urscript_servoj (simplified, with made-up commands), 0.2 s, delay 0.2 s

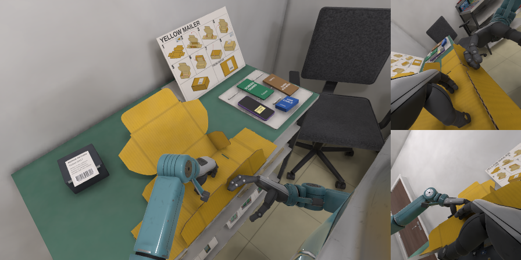R joints -21 7 -16 105 131 -36 -62, 324 -11 846, 19 98 -5, 92 -16 35, 82, tips 15 0 125, 21 95 125, 6 99 124. L joints 53 21 -60 94 62 -67 -23, 458 4 818, 0 2 -100, -19 98 2, 61, tips 15 -10 124, 21 -86 125, 4 -86 125. Torso joints 282. Base. Camera 181 267 1471, 52 -45 -73, -70 -71 -6
right: servoj([-0.3661, 0.1288, -0.2875, 1.8332, 2.2825, -0.6224, -1.0820])
right: rq_move(37)
right: set_thumb([0.015, 0.000, 0.125])
right: set_index([0.021, 0.095, 0.125])
right: set_middle([0.006, 0.099, 0.124])
left: servoj([0.9299, 0.3715, -1.0501, 1.6432, 1.0777, -1.1675, -0.3999])
left: rq_move(92)
left: set_thumb([0.015, -0.010, 0.124])
left: set_index([0.021, -0.086, 0.125])
left: set_middle([0.004, -0.086, 0.125])
set_torso([0.282])
set_base([0.000, 0.000, 0.0000])

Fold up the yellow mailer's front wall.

right: servoj([-0.4167, 0.0057, -0.2194, 1.6323, 2.4316, -0.9468, -1.2134])
right: rq_move(38)
right: set_thumb([0.015, -0.001, 0.125])
right: set_index([0.022, 0.095, 0.125])
right: set_middle([0.004, 0.098, 0.126])
left: servoj([0.9297, 0.3624, -1.0652, 1.6263, 1.0659, -1.1787, -0.3958])
left: rq_move(91)
left: set_thumb([0.015, -0.009, 0.124])
left: set_index([0.022, -0.088, 0.126])
left: set_middle([0.005, -0.084, 0.125])
set_base([0.000, 0.000, 0.0004])
